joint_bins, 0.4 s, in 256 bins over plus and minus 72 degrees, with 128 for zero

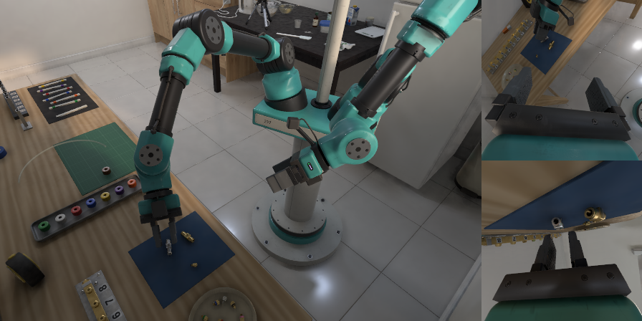R joints -3 60 67 44 24 95, 841 -103 44, 54 56 -62, -72 70 0, 25. L joints -6 32 126 -66 -28 162, 624 80 162, 46 -71 -53, -86 -22 -45, 94. Camera 1097 255 651, -65 -38 -66, -50 87 0

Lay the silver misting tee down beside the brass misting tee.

128 111 142 127 128 130 225 128 128 128 128 128 128 254
